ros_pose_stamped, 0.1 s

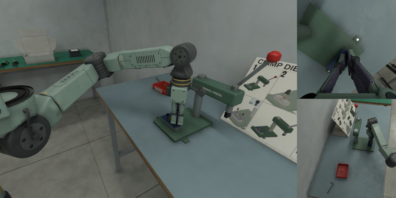R 656 -229 66, 0 0 -100, -93 -38 0, 6. Base. Camera 211 -467 416, 67 58 -47, 65 -76 -1
pose: {position: {x: 0.6556, y: -0.2288, z: 0.0663}, orientation: {x: 0.830, y: -0.558, z: -0.002, w: 0.001}}
gripper: {position: 0.0063}
base: {forward: 0.0000, left: 0.0000, turn_left: 0.000}

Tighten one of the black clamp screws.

pose: {position: {x: 0.6554, y: -0.2298, z: 0.0673}, orientation: {x: 0.677, y: -0.736, z: -0.002, w: 0.000}}
gripper: {position: 0.0041}
base: {forward: 0.0001, left: 0.0000, turn_left: 0.000}
